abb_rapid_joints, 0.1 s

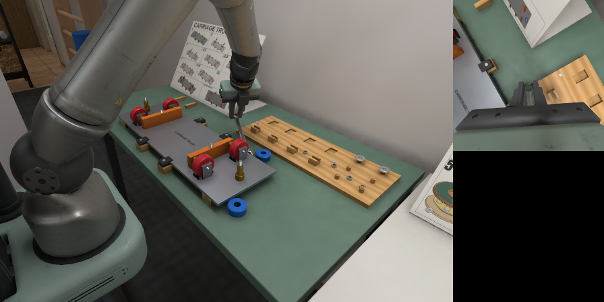R joints 29 37 49 108 -18 35 -42, 552 140 40, 14 32 -94, 92 -40 0, 18. Torso joints 476. Base. Camera 27 -465 423, 53 65 -55, 78 -62 1
MoveAbsJ [29.4,36.5,49.3,108.3,-17.8,35.1,-42.0], vmax, fine, tool0;
g_MoveTo 18.0;
Set_torso [475.7];
Set_base [0.0,0.0,0.0];

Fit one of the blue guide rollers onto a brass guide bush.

MoveAbsJ [29.6,36.2,49.6,108.1,-17.5,35.6,-42.0], vmax, fine, tool0;
g_MoveTo 10.5;
